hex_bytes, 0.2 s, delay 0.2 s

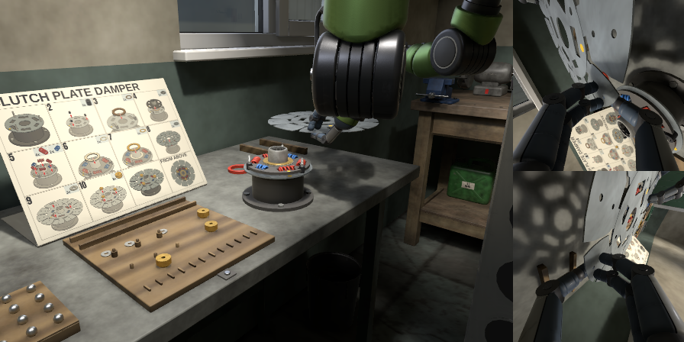R 212 202 1164, -68 52 -52, -17 -80 -58, 2, tips 0 -15 145, 12 9 147, -12 -1 143. L 139 202 916, -47 52 71, -2 80 -61, 3, tips 0 16 144, 12 -9 146, -12 1 143. Base. Camera 347, 0 32 95, 100 1 0

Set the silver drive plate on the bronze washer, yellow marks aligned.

7FE804804800800800FFF8008008008008008008008008007FB8037FD800800800FFF8008008008008008008008008006F1A3B8C3
